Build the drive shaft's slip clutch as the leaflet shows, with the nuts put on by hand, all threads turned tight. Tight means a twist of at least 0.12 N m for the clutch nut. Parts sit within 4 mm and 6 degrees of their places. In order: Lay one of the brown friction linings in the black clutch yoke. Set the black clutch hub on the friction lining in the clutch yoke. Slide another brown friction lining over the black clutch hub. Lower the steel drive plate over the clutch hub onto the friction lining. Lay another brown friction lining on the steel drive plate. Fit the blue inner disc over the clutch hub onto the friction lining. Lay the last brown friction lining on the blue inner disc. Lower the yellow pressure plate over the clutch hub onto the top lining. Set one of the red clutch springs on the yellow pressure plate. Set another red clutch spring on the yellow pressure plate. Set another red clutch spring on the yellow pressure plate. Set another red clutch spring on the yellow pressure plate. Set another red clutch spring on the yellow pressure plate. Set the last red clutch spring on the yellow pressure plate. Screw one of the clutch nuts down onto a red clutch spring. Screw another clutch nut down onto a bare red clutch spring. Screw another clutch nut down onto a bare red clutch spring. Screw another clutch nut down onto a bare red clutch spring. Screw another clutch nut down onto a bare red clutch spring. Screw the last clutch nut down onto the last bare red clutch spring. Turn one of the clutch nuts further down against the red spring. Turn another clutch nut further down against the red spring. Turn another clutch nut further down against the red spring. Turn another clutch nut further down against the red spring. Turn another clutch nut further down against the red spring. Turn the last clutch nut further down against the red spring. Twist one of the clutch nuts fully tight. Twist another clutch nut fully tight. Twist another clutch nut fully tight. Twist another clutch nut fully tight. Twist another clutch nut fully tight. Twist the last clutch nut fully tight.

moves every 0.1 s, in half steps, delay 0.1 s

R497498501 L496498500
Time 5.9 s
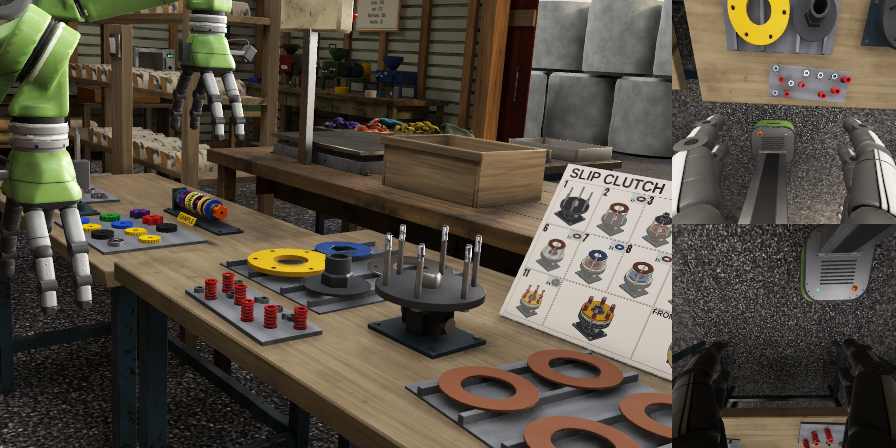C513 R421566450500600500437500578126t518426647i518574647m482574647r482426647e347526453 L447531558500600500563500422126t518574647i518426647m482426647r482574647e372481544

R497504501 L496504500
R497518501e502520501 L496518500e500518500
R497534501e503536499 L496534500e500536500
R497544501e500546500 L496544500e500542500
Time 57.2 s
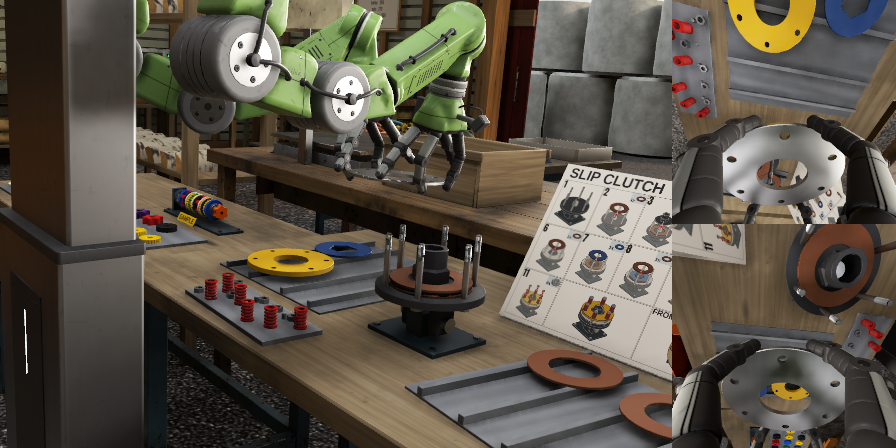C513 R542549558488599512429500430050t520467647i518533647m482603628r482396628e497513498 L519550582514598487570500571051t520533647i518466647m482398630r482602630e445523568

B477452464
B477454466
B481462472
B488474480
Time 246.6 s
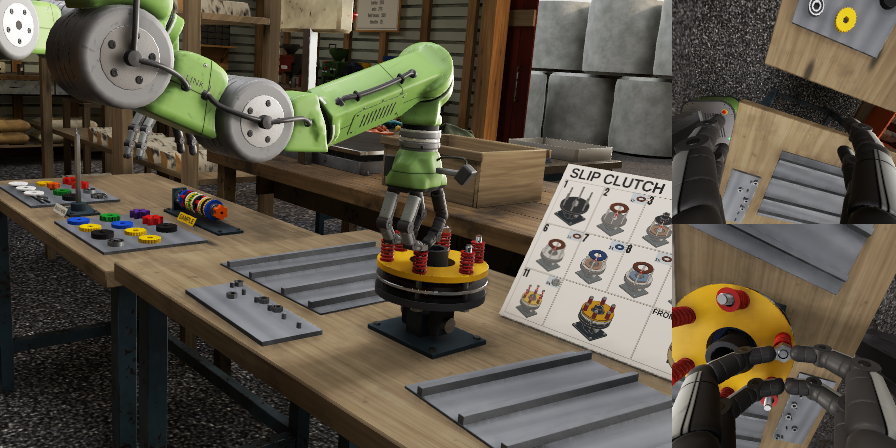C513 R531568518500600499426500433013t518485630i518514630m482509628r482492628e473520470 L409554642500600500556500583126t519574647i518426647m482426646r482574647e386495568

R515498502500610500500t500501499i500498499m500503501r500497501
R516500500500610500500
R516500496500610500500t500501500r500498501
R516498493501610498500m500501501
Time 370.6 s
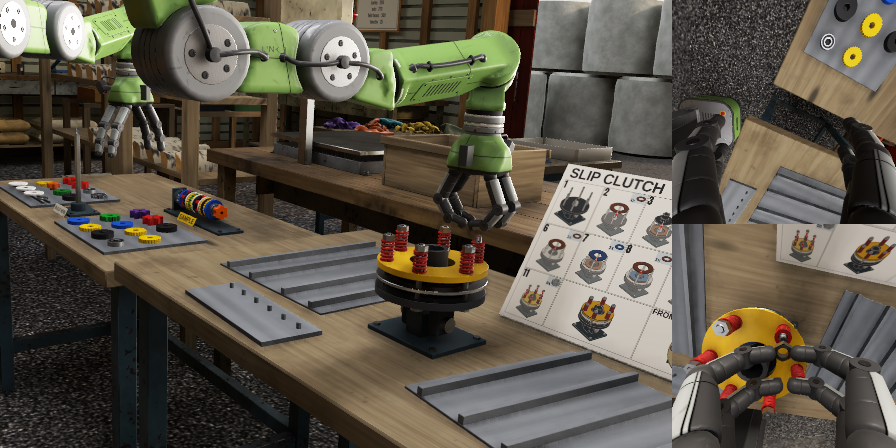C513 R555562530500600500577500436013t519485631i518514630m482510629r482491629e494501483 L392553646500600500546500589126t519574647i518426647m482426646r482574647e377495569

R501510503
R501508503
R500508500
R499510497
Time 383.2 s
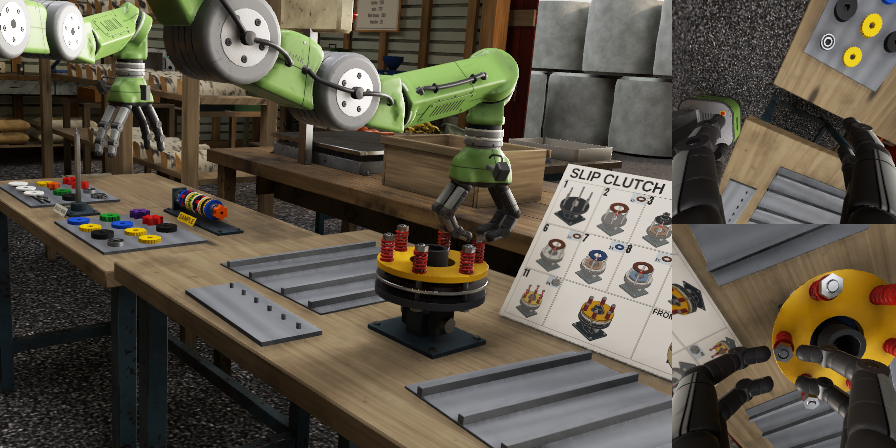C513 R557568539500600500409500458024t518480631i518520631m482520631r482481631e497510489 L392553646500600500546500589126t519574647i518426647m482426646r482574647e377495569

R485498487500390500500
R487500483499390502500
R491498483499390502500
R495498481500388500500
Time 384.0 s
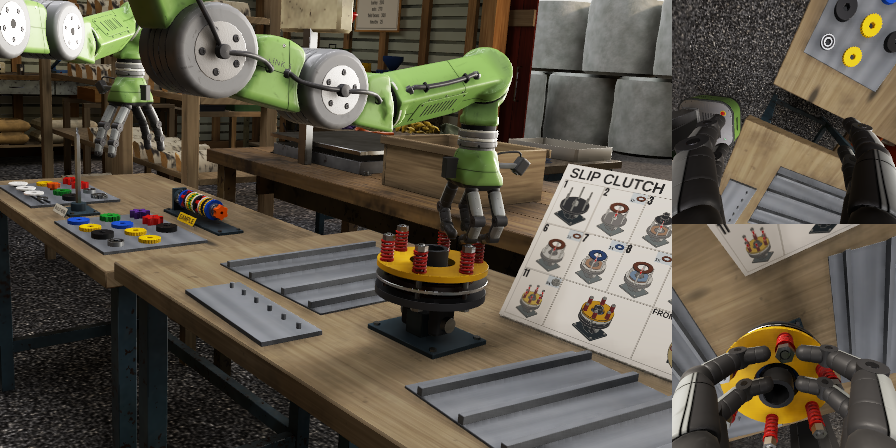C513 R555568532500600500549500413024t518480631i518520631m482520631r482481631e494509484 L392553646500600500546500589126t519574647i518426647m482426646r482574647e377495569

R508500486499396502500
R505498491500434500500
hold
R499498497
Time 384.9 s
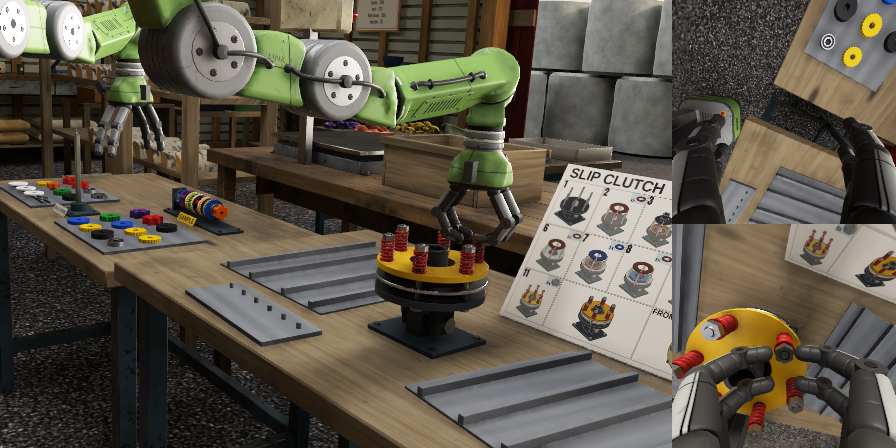C513 R556568531500600499585500447017t518484631i518517631m482517631r482484631e495506484 L392553646500600500546500589126t519574647i518426647m482426646r482574647e377495569

R496498500500518500500t500506496i500489494m500489494r500511494
R494498503500554500500t500511493i500482489m500484490r500516490
R489498507501590498500
R489496512501606498500t500510495i500485492m500492497r500508497
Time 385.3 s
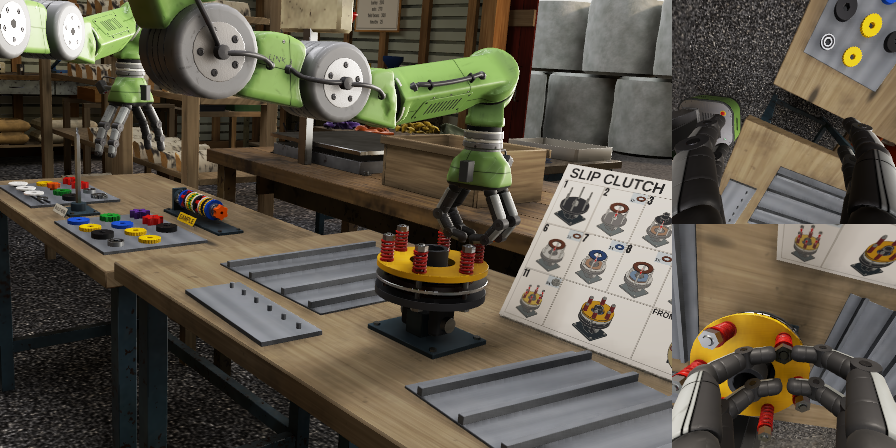C513 R556568531500600499566500424011t518486630i518513630m482507625r482494625e494508484 L392553646500600500546500589126t519574647i518426647m482426646r482574647e377495569

R492496514500610500500t500508497i500489495m500496500r500504500e503500511
R496498516500612500500t500505498i500492497m500499501r500501501e506496513
R498498515501612498500t500504498i500494497m500501501r500499501
R501498514501610498500t500503499i500495498m500503502r500497502
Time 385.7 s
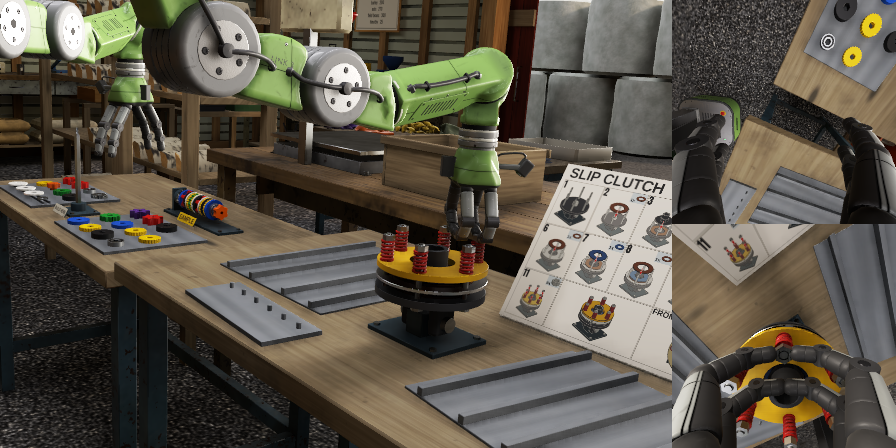C513 R555568535500600499489499401012t518486630i518514631m482507627r482494627e495509486 L392553646500600500546500589126t519574647i518426647m482426646r482574647e377496569

R506498513500610500500t500502499i500496498m500504502r500496502
R509498512500612500500i500497498
R511498509501612498500t500501499m500503501r500497501
R513500505501612498500i500497499m500503501r500497501
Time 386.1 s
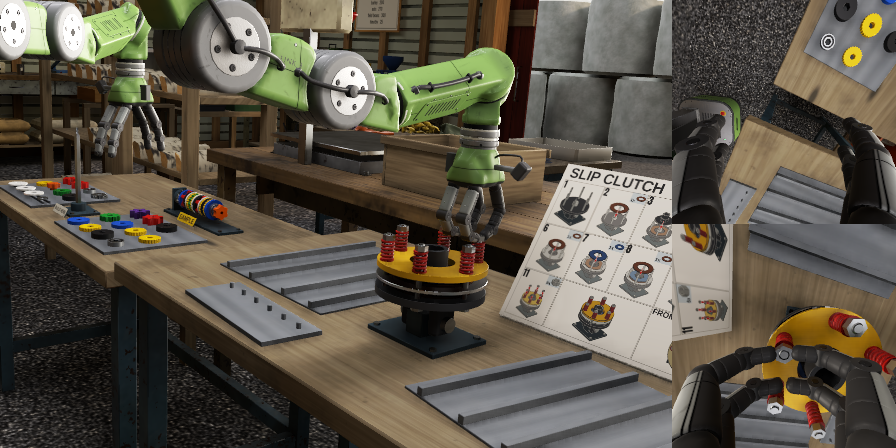C513 R556568538500600499419499441013t518486630i518515631m482510629r482490629e497510489 L392553646500600500546500589126t519574647i518426647m482426646r482574647e377496569

R512498502500610500500t500501500
R514498499500610500500
R515500495500610500500t500501500i500498500
R514498492501612498500i500498499
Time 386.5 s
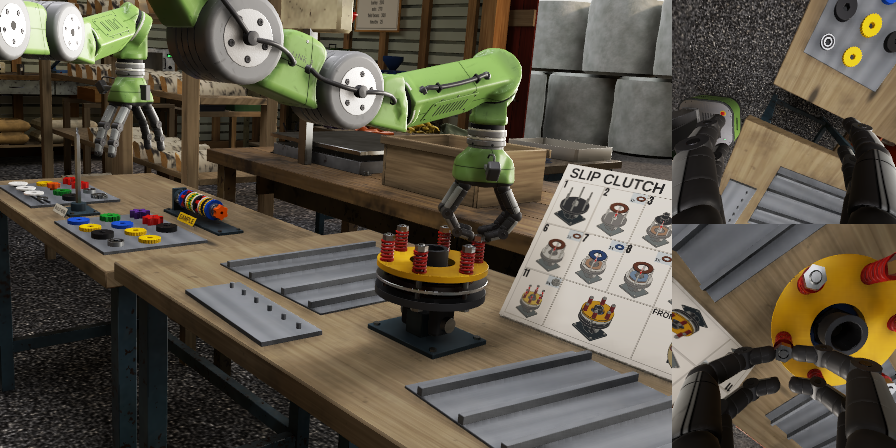C513 R560568539500600500402500520014t518485631i518515631m482513630r482488630e500509490 L392553646500600500546500589126t519574647i518426647m482426646r482574647e377496569

R513498489501612498500
R511500485500610500500
R507500483500612500500r500499500
R504500481500612500500
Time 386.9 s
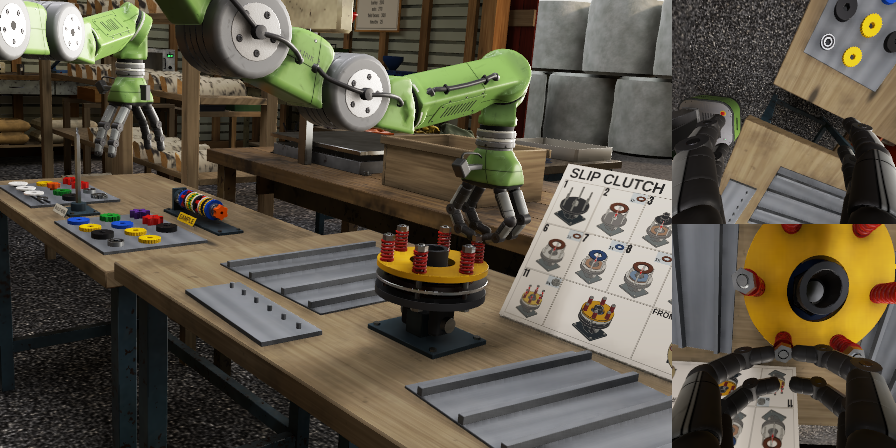C513 R563568537500600500449500586014t518485631i518515631m482513630r482488630e501510489 L392553646500600500546500589126t519574647i518426647m482426646r482574647e377496569

R501498482500612500500
R496498482500610500500t500502499
R492500482500610500500i500497499r500501500
R491500483500610500500t500503499m500499500
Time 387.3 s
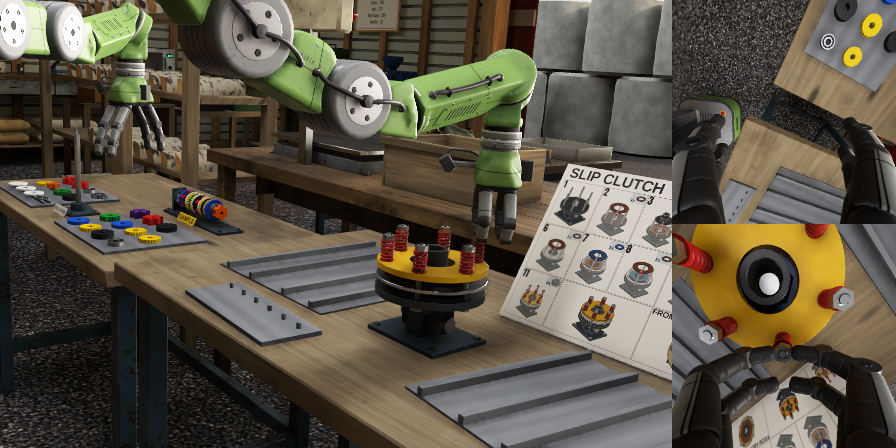C513 R563568533500600500529500596014t518485631i518515631m482513630r482487630e501514487 L392553646500600500546500589126t519574647i518426647m482426646r482574647e377496569

R488498484500612500500r500502500
R485498487498612499500t500503499
R484498491498602499500t500502499
R490498494500564500500i500498499m500501500r500499500
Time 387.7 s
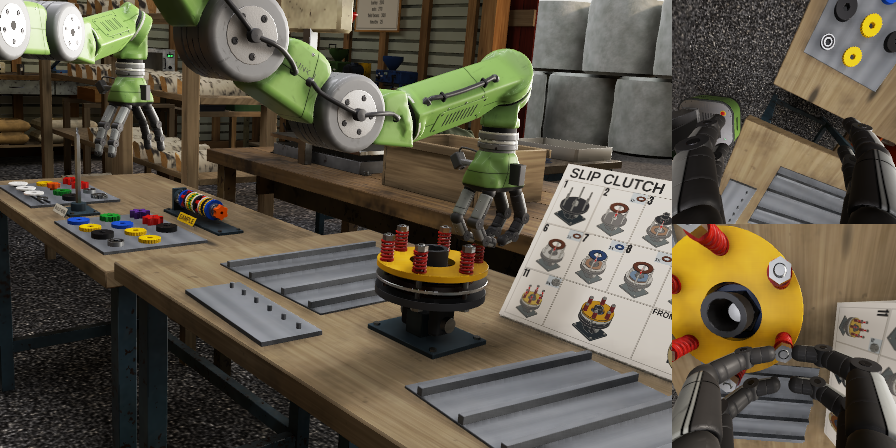C513 R561568530500600500590500543014t518485631i518515631m482512630r482488630e498517485 L392553646500600500546500589126t519574647i518426647m482426646r482574647e377496569

R495498497500524500500
hold
Rt500501499
R498498499500498500500i500499499
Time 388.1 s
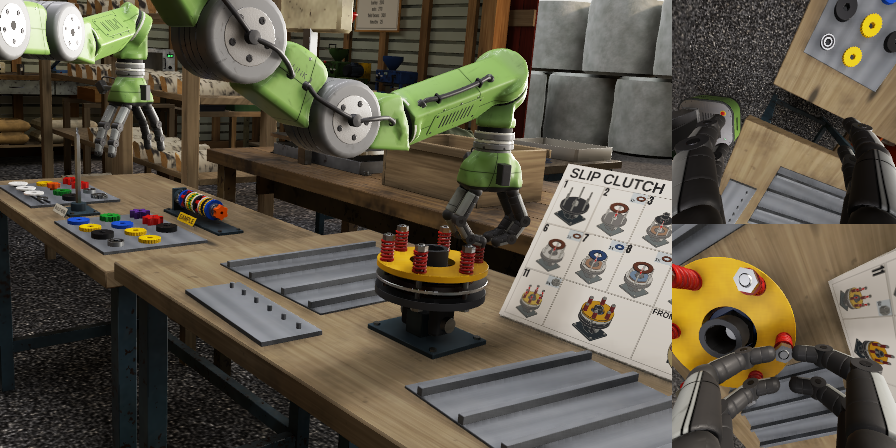C513 R560568530500600499597500525014t518485631i518515631m482513630r482487630e498518485 L392553646500600500546500589126t519574647i518426647m482426646r482574647e377496569

R500498500500492500500t500501500i500499500
R503498499500480500500t500499500i500501500
R506498501500446500500m500501500r500499500
R510500506500410500500t500498500i500502500m500503500r500497500
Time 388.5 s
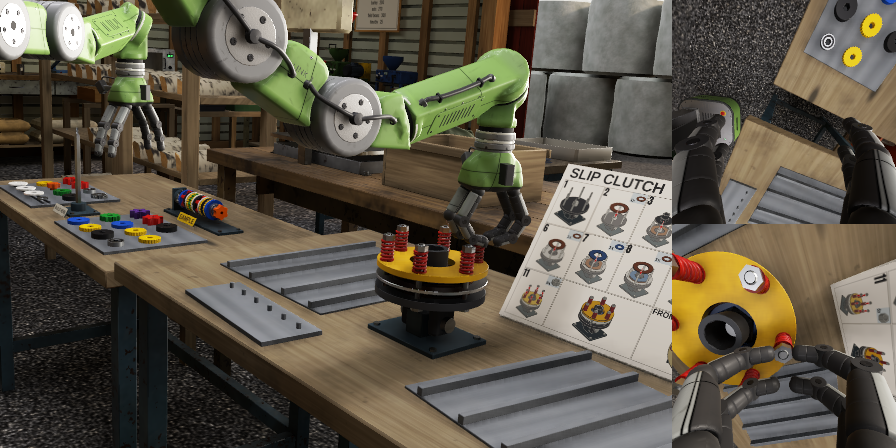C513 R561568530500600499590500544016t518484631i518516631m482513630r482487630e499517485 L392553646500600500546500589126t519574647i518426647m482426646r482574647e377496569

R511500509502394501500t500497500i500503500m500504500
R508498509502390501500t500496500i500505500m500505500r500495500
R506498510500390500500t500496500i500503500
R504498514500390500500t500498500
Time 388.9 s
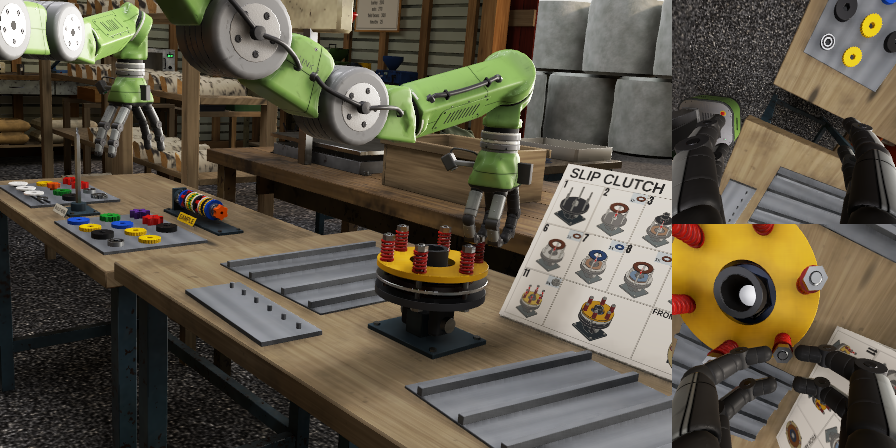C513 R563568533500600500530501595024t518480631i518520631m482518630r482483630e501513487 L392553646500600500546500589126t519574647i518426647m482426646r482574647e377496569

R498496515500392500500r500498501
R495498513500392500500t500501500m500501501
R491500511500390500500m500501501
R490498513502390501500r500499500
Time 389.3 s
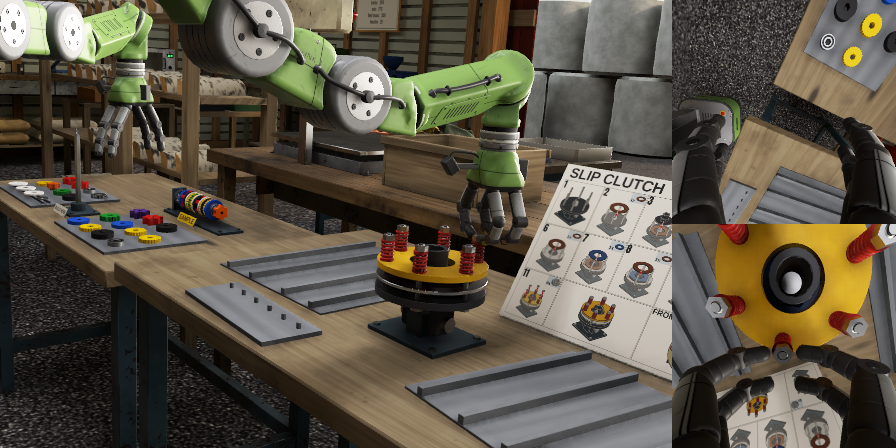C513 R563568536500600499450501587024t518480631i518520631m482519630r482481631e501510489 L392553646500600500546500589126t519574647i518426647m482426646r482574647e377496569

R487498511502390501500
R484498507500390500500t500500499
R482498504500390500500
R482498499500392500500
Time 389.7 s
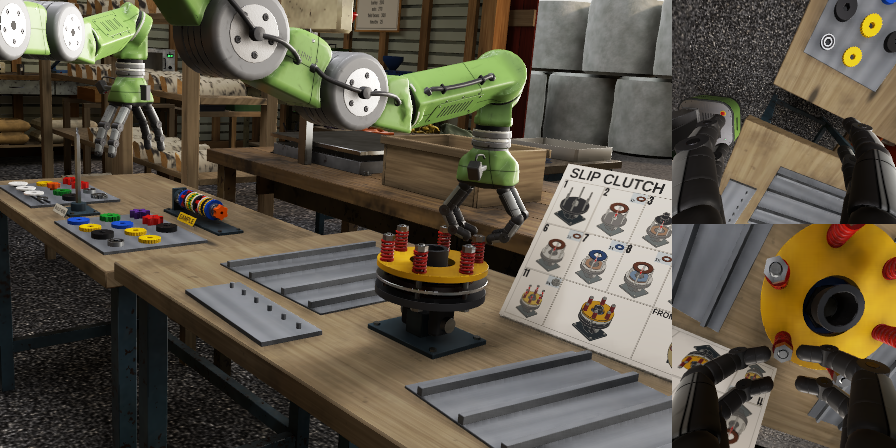C513 R560568539500600500403500523024t518480631i518520631m482519631r482480631e500510490 L392553646500600500546500589126t519574647i518426647m482426646r482574647e377496569

R483498497500390500500
R482498495500390500500
R483498490500392500500
R484498488500390500500
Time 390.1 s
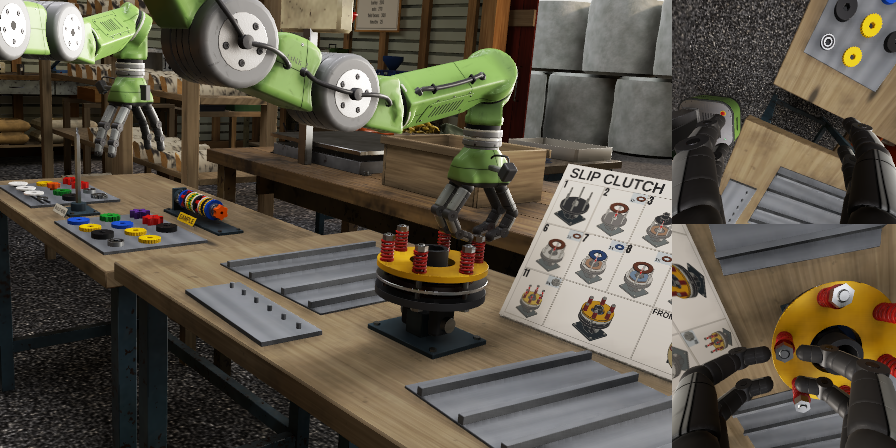C513 R556568538500600500417500445024t518480630i518520631m482519631r482480631e497511489 L392553646500600500546500589126t519574647i518426647m482426646r482574647e377496569

R487498486500390500500
R491498483499390502500
R492500482499390502500
R496498482502392501500
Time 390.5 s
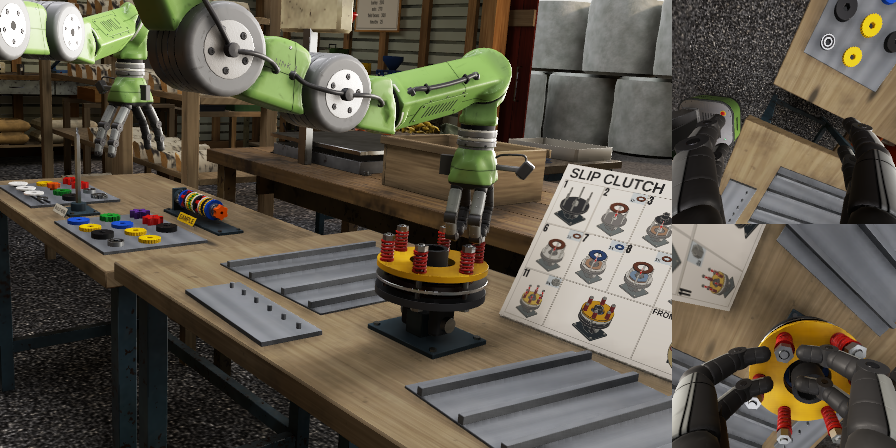C513 R554568535500600499485499401024t518480630i518520631m482519631r482480631e494510486 L392553646500600500546500589126t519574647i518426647m482426646r482574647e377496569

R499500481502390501500
R504498481500390500500
R508498482500390500500
R509498484500398500500
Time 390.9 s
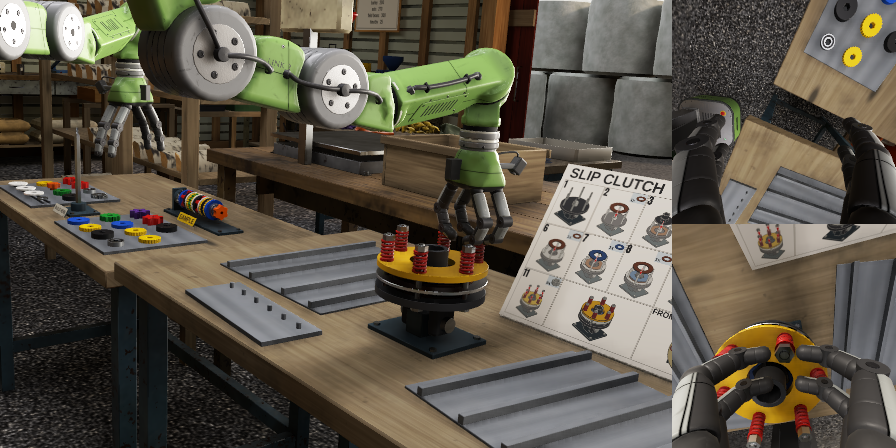C513 R555568532500600500562500421024t518480630i518520631m482519631r482480631e494508484 L392553646500600500546500589126t519574647i518426647m482426646r482574647e377496569

R505498491500436500500
R500498496
R499498497500496500500
hold
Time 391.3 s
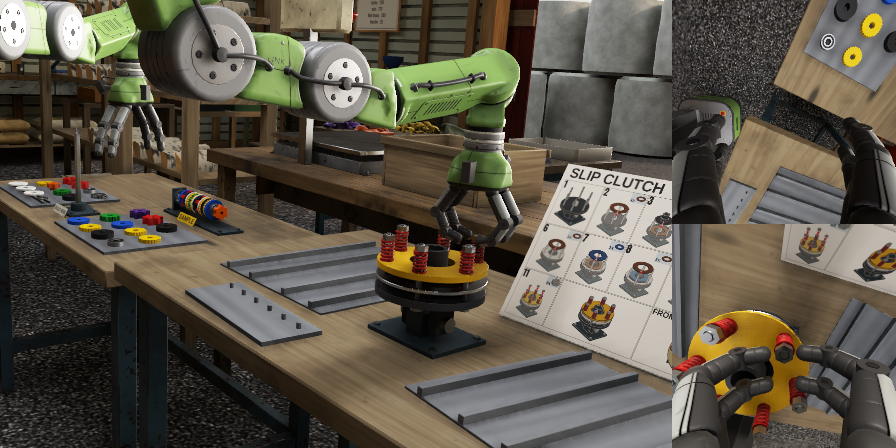C513 R556568531500600500582500442024t518480630i518520631m482519631r482480631e494507484 L392553646500600500546500589126t519574647i518426647m482426646r482574647e377496569

hold
R498498499500502500500t500503500i500496499m500497500r500503500
R498498499500504500500t500505500i500494499m500495500r500505500
R497498498500508500500r500505500e502490504
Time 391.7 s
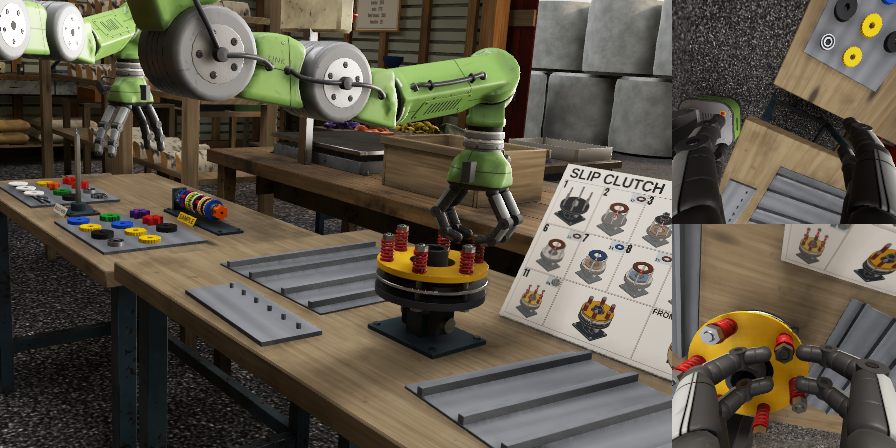C513 R556568531500600500581500441019t518482630i518518631m482517631r482482631e495507484 L392553646500600500546500589126t519574647i518426647m482426646r482574647e377496569

R497498498500518500500t500501500i500499500m500499500r500501500
R494498503500554500500t500502498i500494497m500494497r500506497
R490500510500590500500t500507495i500486492m500487492r500513492
R490498513501606498500t500512493i500481488m500482488r500518488
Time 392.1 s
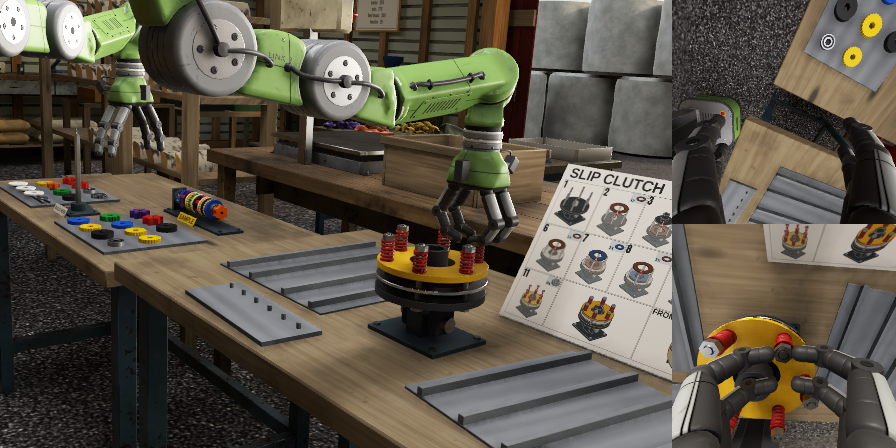C513 R555568532499600500553500415014t518485629i518514630m482510628r482489628e494507484 L392553646500600500546500589126t519574647i518426647m482426646r482574647e377495569

R492498514501608498500t500510494i500484490m500488492r500512492
R496498516500610500500t500510496i500484492m500493498r500507498
R500498516500610500500t501508497i500487494m500495499r500505499
R503498515500610500500t501506498i500489496m500498501r500502501
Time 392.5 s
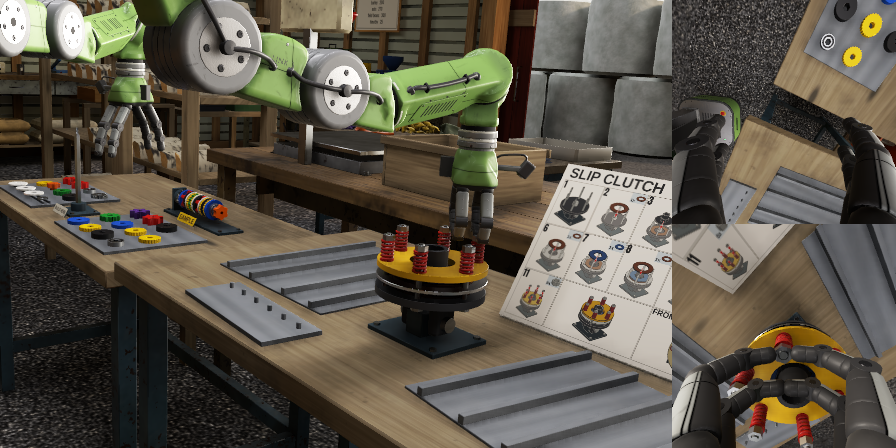C513 R555568535500600500474500403012t518486630i518515630m482506626r482493626e495509486 L392553646500600500546500589126t519574647i518426647m482426646r482574647e377495569

R506498513500610500500t500503499i500492497m500500501r500500501
R510498510500610500500t500502499i500494497m500502501r500498501
R511500509501610498500t500501499i500495497m500503501r500497501
R513498505499610497500i500496498m500503501r500496501
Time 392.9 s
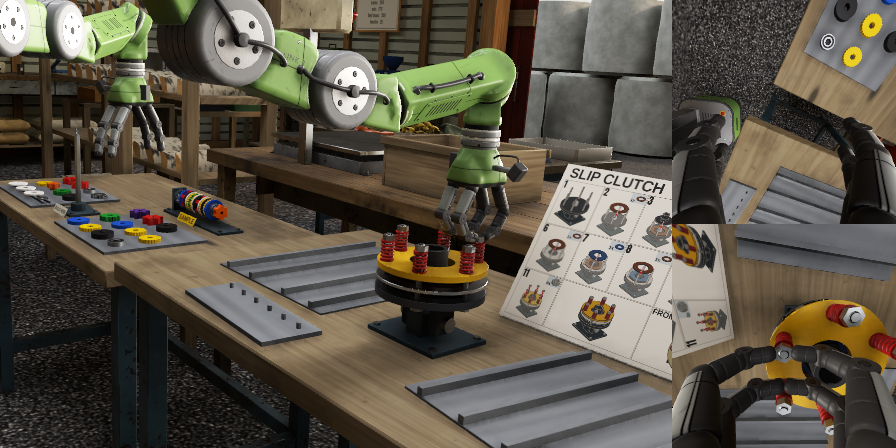C513 R557568538500600500411500454013t519485630i518515630m482508628r482492628e497510489 L392553646500600500546500589126t519574647i518426647m482426646r482574647e377495569

R515498502500610500500t500501500i500497499m500503502r500497502
R517500498500610500500t500501500m500503502r500497502
R516498496500610500500i500498499
R514498492501610498500
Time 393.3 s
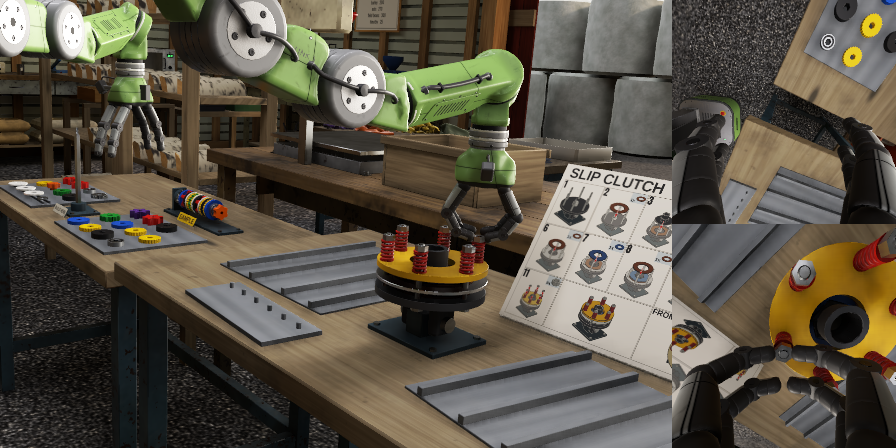C513 R560568539500600500406500533014t519485631i518515631m482511630r482488630e500509490 L392553646500600500546500589126t519574647i518426647m482426646r482574647e377495569

R511500488501610498500m500501500r500499500
R511500485500610500500m500501500r500499500
R507498483500610500500t500501500i500498500
R504498481500610500500
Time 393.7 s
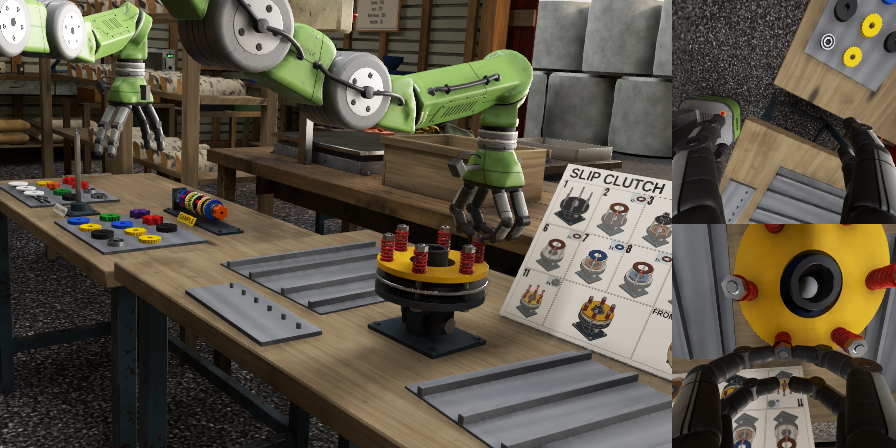C513 R563568536500600500460500592014t519484631i518515631m482512630r482487630e501510489 L392553646500600500546500589126t519574647i518426647m482426646r482574647e377495569

R499500481500610500500
R496500482500610500500
R495500481500610500500
R489500482500610500500
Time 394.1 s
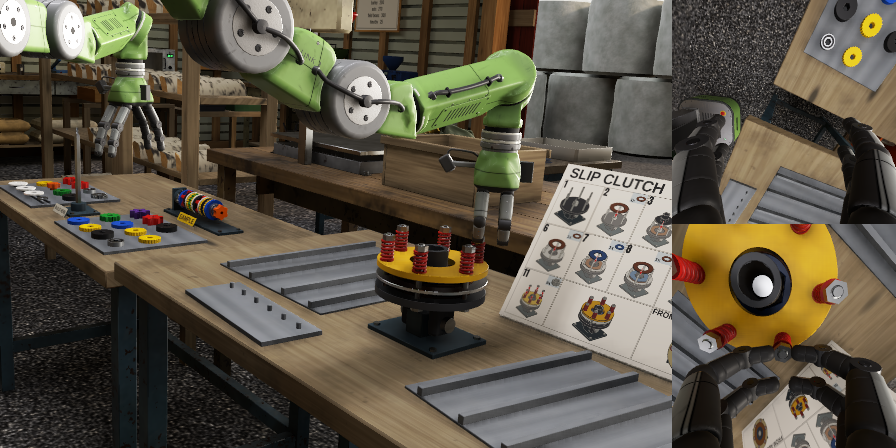C513 R563568532500600500541500591014t519484631i518515631m482512630r482487630e501513487 L392553646500600500546500589126t519574647i518426647m482426646r482574647e377495569

R487500486500610500500m500501500
R485500489500610500500
R484498491498602499500
R490498494498564499500t500501499
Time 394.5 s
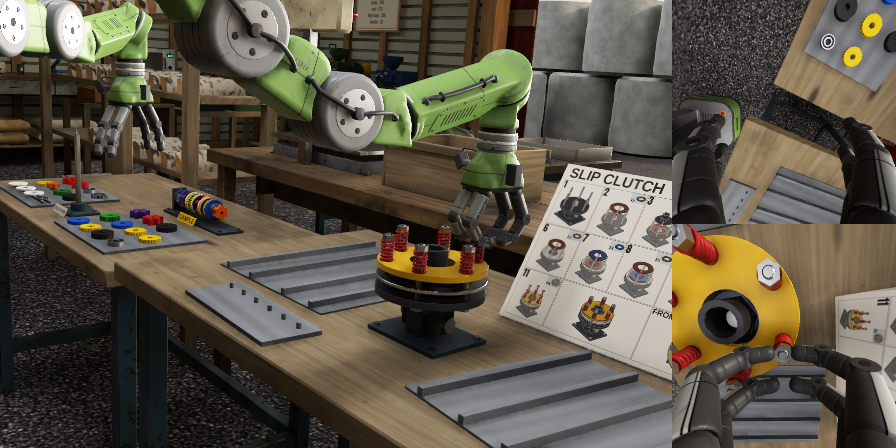C513 R560568530500600500594500534015t519484631i518515631m482513630r482487630e498517485 L392553646500600500546500589126t519574647i518426647m482426646r482574647e377495569

R495500497500522500500t500502499i501498499m500499500
hold
R499498497500500500500i501497499r500501500
hold
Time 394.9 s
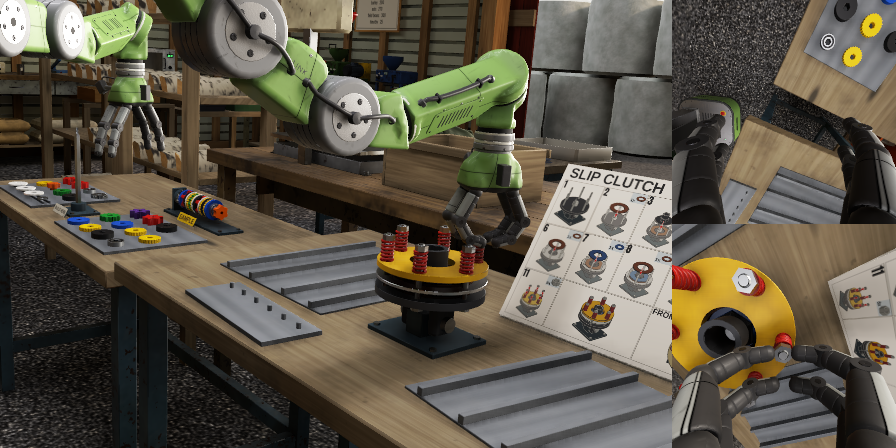C513 R560568530500600500597500524014t519484631i518515631m482512630r482487630e498517485 L392553646500600500546500589126t519574647i518426647m482426646r482574647e377495569

R498500499t500501500i500499500
R498500499500496500500t500499500i500501500m500501500r500499500
R498498499500494500500t500498500i500502500m500502500r500498500
R501496498500488500500t500497500i500502500m500503500r500497500
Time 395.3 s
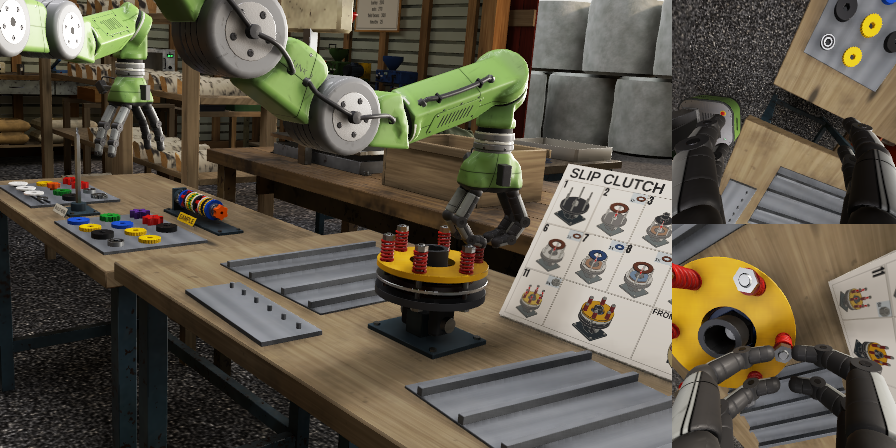C513 R560568530500600500596500527016t519483631i518516631m482513630r482487630e498517485 L392553646500600500546500589126t519574647i518426647m482426646r482574647e377495569

R504492500500464500500t500497500i500503500m500504500r500496500
R506484501500444500500t500495500i500506500m500507500r500493500
R503466499500456500500t500497500i500505500
R499448497500474500500m500505501
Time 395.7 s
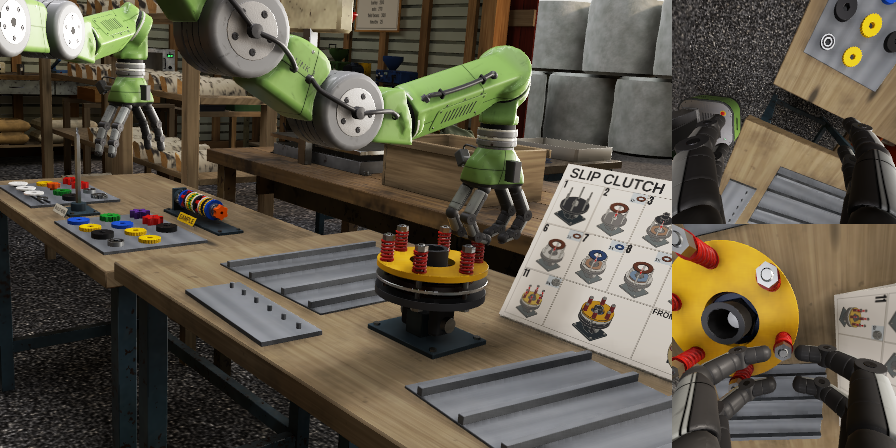C513 R561565531500600500584500554026t519479631i518520631m482519630r482481630e499515486 L392553646500600500546500589126t519574647i518426647m482426646r482574647e377495569

R496454500500458500500r500497501
R493472501500430500500
R493488501500418500500m500501500
R495496501500414500500
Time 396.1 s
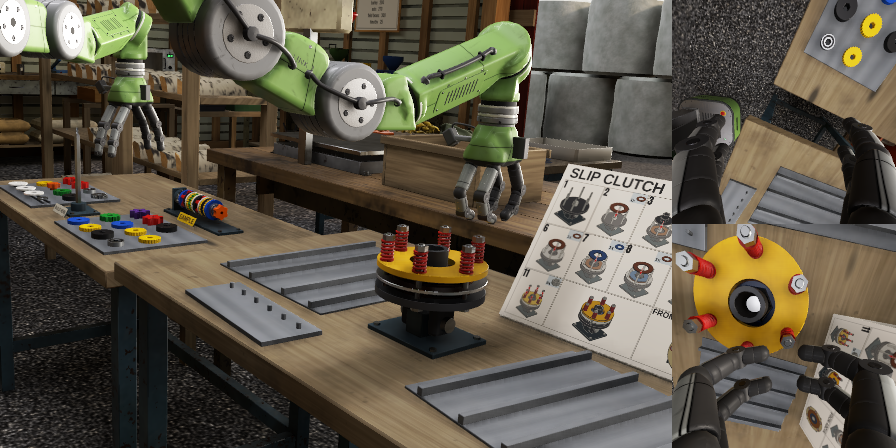C513 R561558531500600500553500585027t519478631i518522631m482521631r482479631e499512486 L392553646500600500546500589126t519574647i518426647m482426646r482574647e377495569

R495500501499414502500
R493498501499414502500
R493498501500414500500
R493498501500414500500
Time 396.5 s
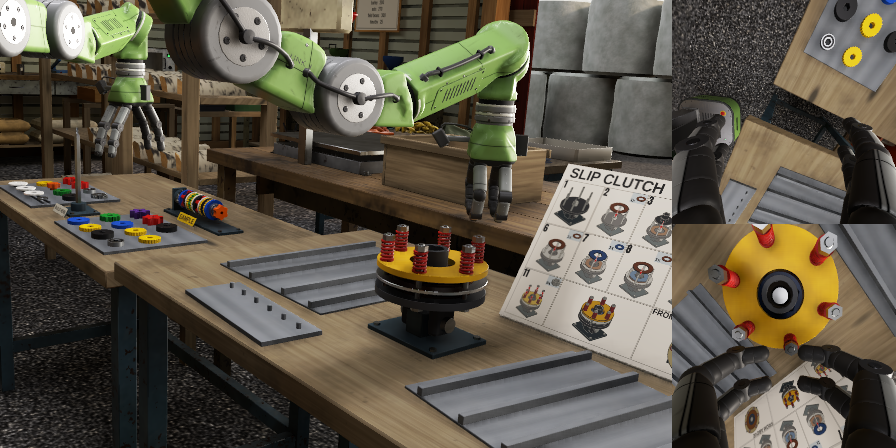C513 R559558532500600500491500600027t519478631i518522631m482522631r482478631e499511486 L392553646500600500546500589126t519574647i518426647m482426646r482574647e377495569

R493498501500414500500
R493498501500416500500
R493500501500414500500
R496498500500414500500
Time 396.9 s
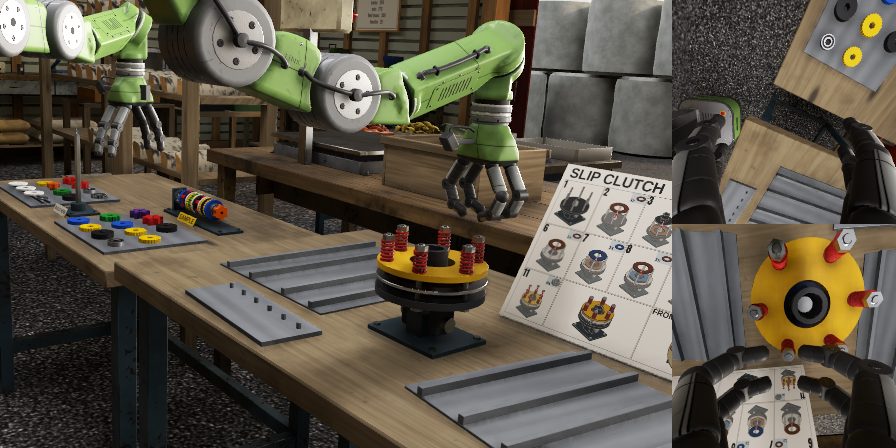C513 R558558532500600500433500574027t519478631i518522631m482522631r482478631e498510486 L392553646500600500546500589126t519574647i518426647m482426646r482574647e377495569

R493498501500416500500
R493498501500414500500
R493498501500414500500
R493498501500414500500
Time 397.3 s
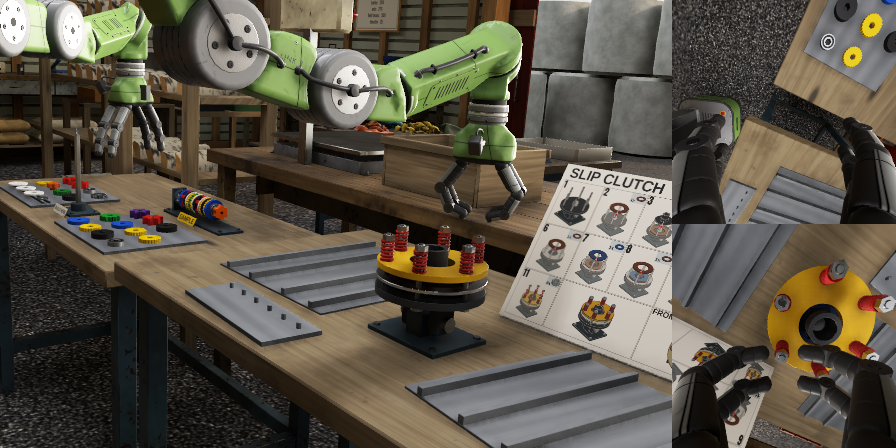C513 R557558533500600500402500519027t519478631i518522631m482522631r482478631e497508486 L392553646500600500546500589126t519574647i518426647m482426646r482574647e377495569

R493500501499416502500
R495498501500416500500
R495498501500414500500
R493500501500414500500
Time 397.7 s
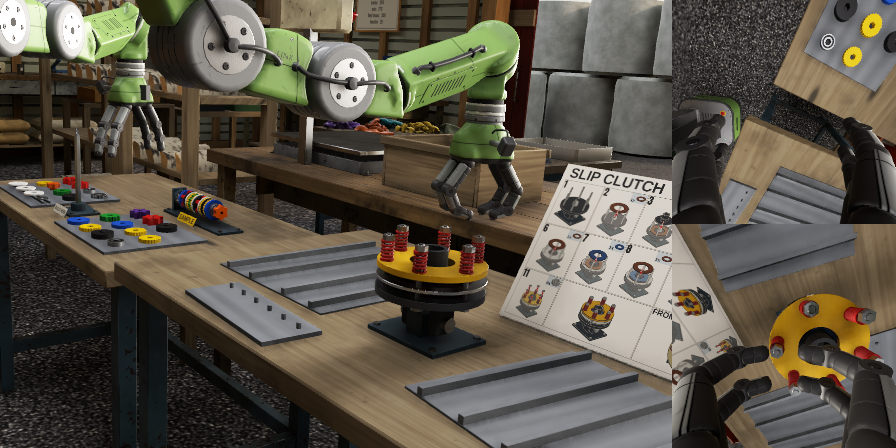C513 R556558534500600500410500456027t519478631i518522631m482522631r482478631e496507486 L392553646500600500546500589126t519574647i518426647m482426646r482574647e377495569

R493498501500414500500
R493498501500414500500
R494498499500416500500
R494500499502418501500
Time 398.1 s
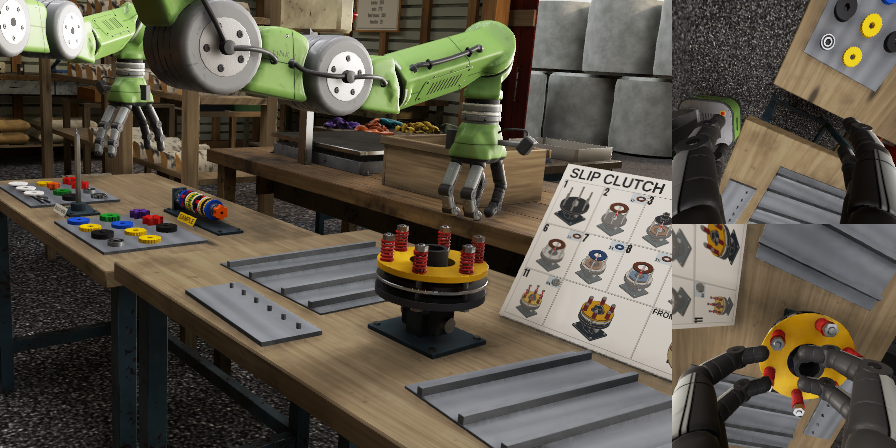C513 R555558534500600499455500411027t519478631i518522631m482522631r482478631e495505486 L392553646500600500546500589126t519574647i518426647m482426646r482574647e377495569

R496498500502430501500
R496498500500448500500
R497498498500472500500
R498498499500490500500
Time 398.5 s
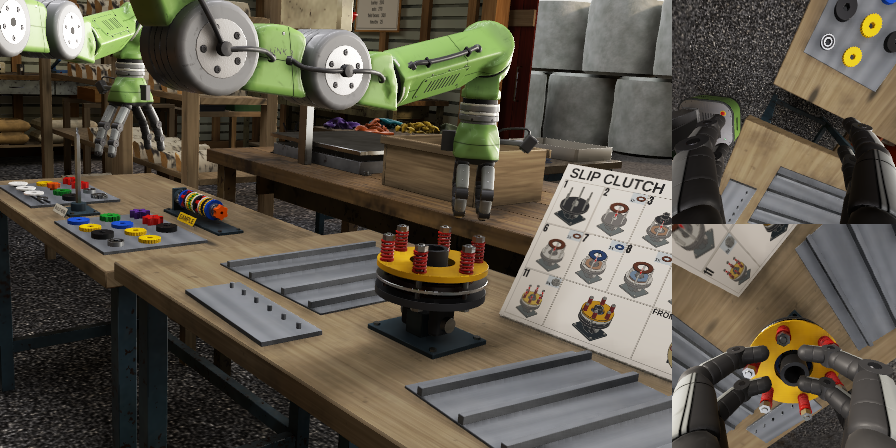C513 R554558535500600500492500400027t519478631i518522631m482522631r482478631e494503486 L392553646500600500546500589126t519574647i518426647m482426646r482574647e377495569

hold
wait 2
Rt500494506i500506506m500506506r500494506
Rt500481514i500522515m500522515r500478515
Rt500462516i500540516m500540516r500460516
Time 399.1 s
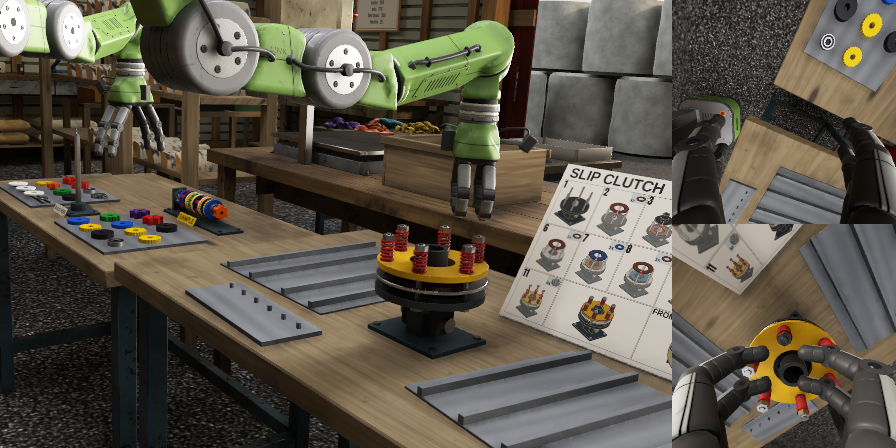C513 R554558535500600500493500400034t519475634i518525634m482525634r482475634e494503486 L392553646500600500546500589126t519574647i518426647m482426646r482574647e377495569

Rt500460510i500544509m500545509r500455509
Rt500469503
Rt500482498i500516498r500484498
Rm500505499
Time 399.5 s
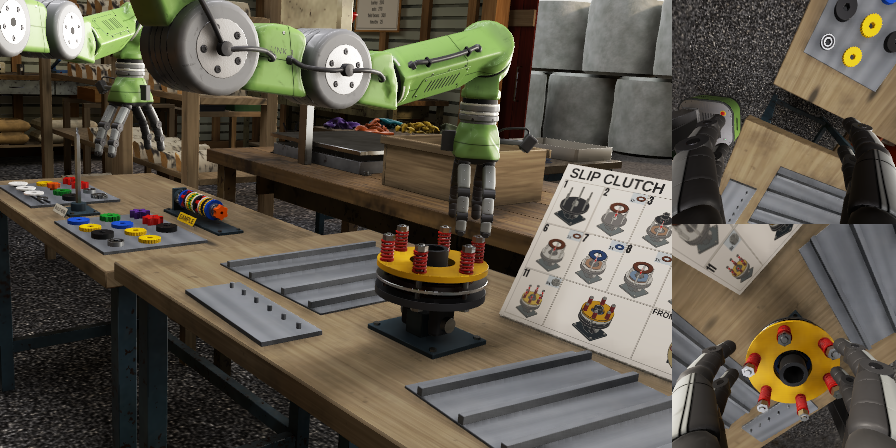C513 R554558535500600500493500400123t519431648i518570647m482571647r482429647e494503486 L392553646500600500546500589126t519574647i518426647m482426646r482574647e377495569

hold
Rt500505500i500497500m500497500r500503500
R498500496t500511500i500491500m500491500r500509500
Rt500513500i500488500m500488500r500512500
R499502497t500510500i500489500m500489500r500511500
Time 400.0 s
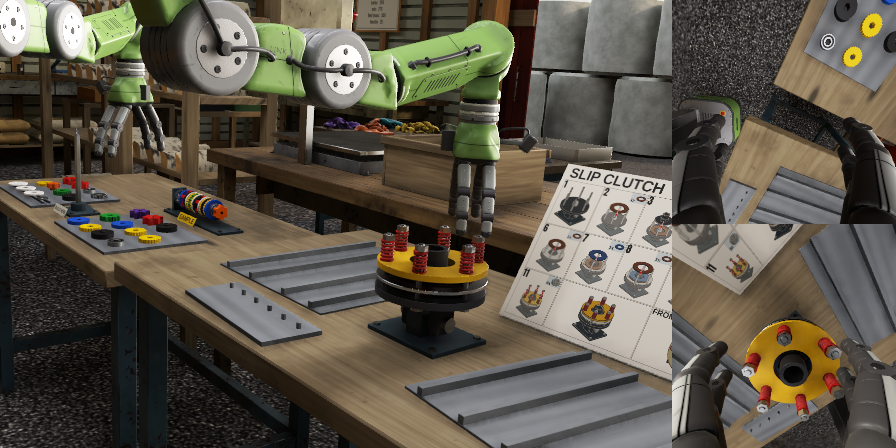C513 R554558535500600500493500400117t519434647i518567647m482567647r482433647e494503486 L392553646500600500546500589126t519574647i518426647m482426646r482574647e377495569

R499502497t500507500i500489500m500489500r500511500
Rt500505500i500489500m500489500r500511500
R499500497t500504500i500489500m500489500r500511500
R499502497t500505500i500489500m500489500r500511500
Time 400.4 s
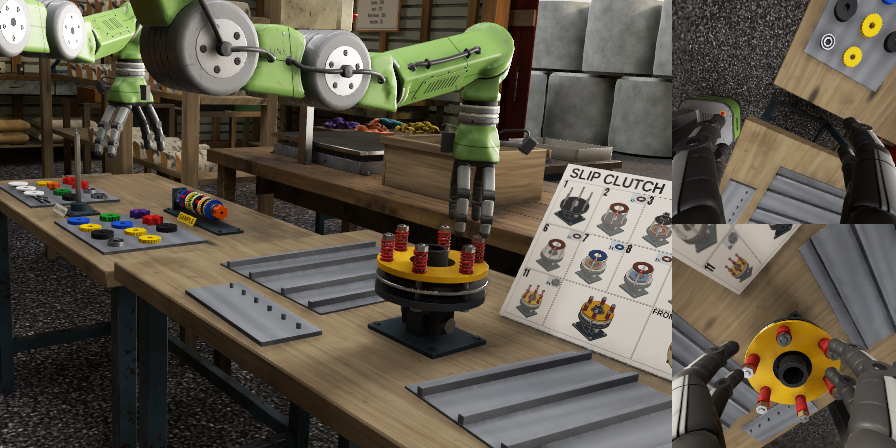C513 R554559535500600500493500400094t519444647i518553647m482554647r482446647e494504486 L392553646500600500546500589126t519574647i518426647m482426646r482574647e377495569

Rt500507500i500489500m500489500r500511500
R499500497t500508500i500489500m500488500r500511500
R499502497t500509500i500489500m500488500r500511500
Rt500509500i500488500m500488500r500512500e500490500
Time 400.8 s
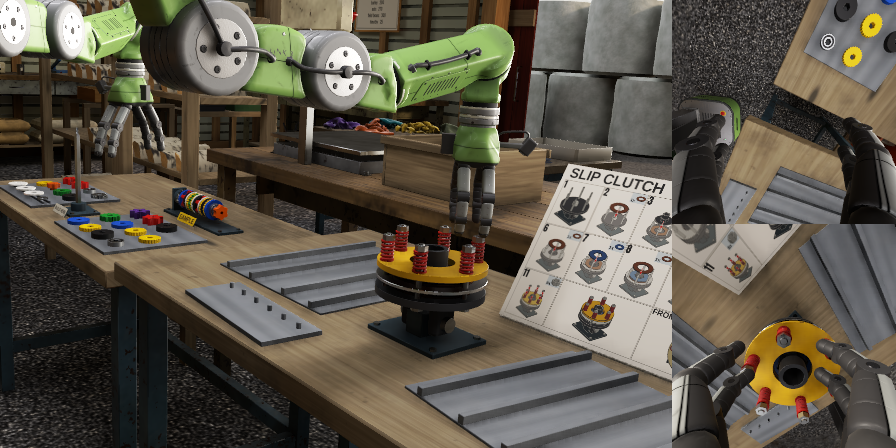C513 R554560535500600500493500400073t519452647i518541647m482540647r482459647e494504486 L392553646500600500546500589126t519574647i518426647m482426646r482574647e377495569

R499500497t500509500i500488500m500488500r500512500
R498502496t500509500i500488500m500488500r500512500
Rt500511500i500487500m500488500r500513500
Rt500512500i500494500m500494500r500506500
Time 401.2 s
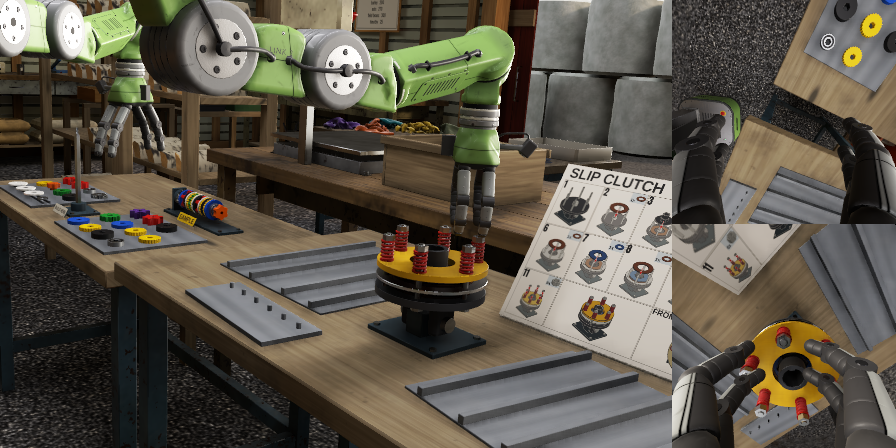C513 R554560534500600500493500400048t519463647i518527647m482527647r482473647e494504486 L392553646500600500546500589126t519574647i518426647m482426646r482574647e377495569

R499502497500502500500t500512500i500494500m500495500r500506500
Rt500506499i500497499r500502499
Rt500508497i500485495m500485495r500515495
Rt500502500i500499500m500499500r500501500
